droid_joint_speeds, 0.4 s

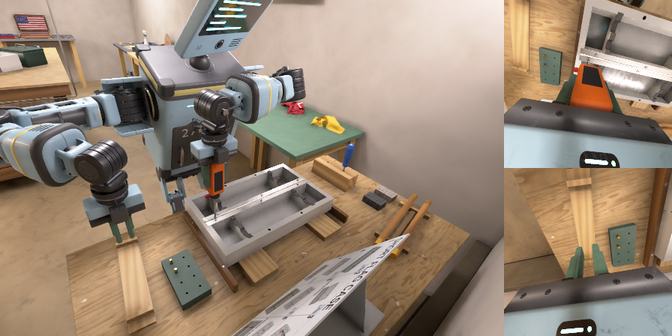R joints 123 75 -101 117 -86 89 -138, 410 -381 158, 1 0 -100, 0 100 0, 17. L joints 128 -9 -94 75 109 -88 83, 418 -134 235, 0 0 -100, 0 100 0, 42. Torso joints 457. Base. Camera 918 -407 643, -66 53 -54, 59 80 6

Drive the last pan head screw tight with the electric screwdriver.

[0.00, 0.00, 0.00, 0.00, 0.00, 0.00, 0.00, 0.85, -0.01, 0.01, -0.01, 0.02, -0.01, 0.01, 0.01, 0.71, 0.000, 0.000, 0.000, 0.000]
